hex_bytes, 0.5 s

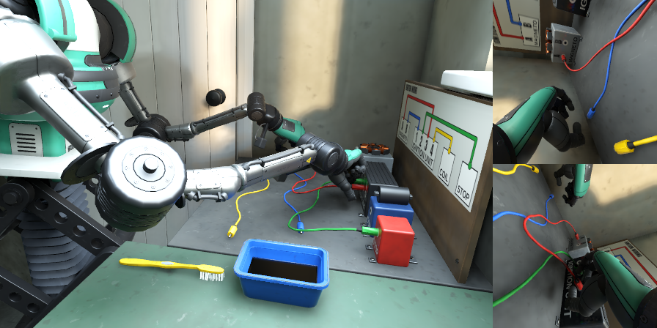R 256 293 695, 58 80 14, 20 -31 93, 15, tips 17 26 107, 17 69 108, 6 43 73, -9 40 65, -21 39 59. L 148 284 982, 9 75 65, -99 0 13, 14, tips 17 -26 107, 17 -67 108, 6 -43 74, -10 -40 66, -22 -39 60. Base. Camera 329, 0 32 95, 100 -1 0

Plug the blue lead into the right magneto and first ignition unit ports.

7EB80C6AE83D80983ED9D8028117FE8027ED7F7800800800800800800800800800800800800800800800D938008008008008008008008008008008008008008008007FA803804
